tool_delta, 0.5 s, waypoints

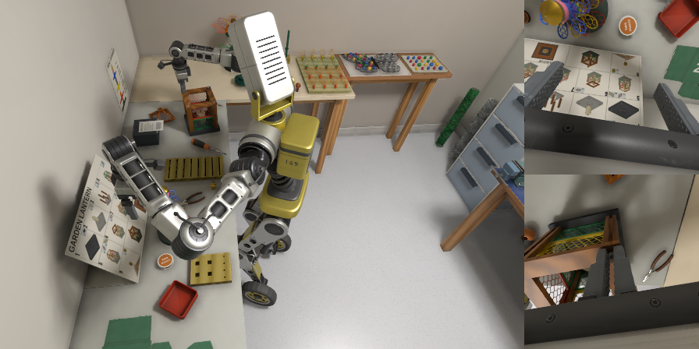R -342 939 1351, 0 100 0, -34 0 94, 7. L -329 785 564, 0 100 0, 5 0 -100, 110. Base. Camera 1925, 4 76 65, 100 -5 0

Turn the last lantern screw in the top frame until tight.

R500500500500500500515 L500500500 B500500500
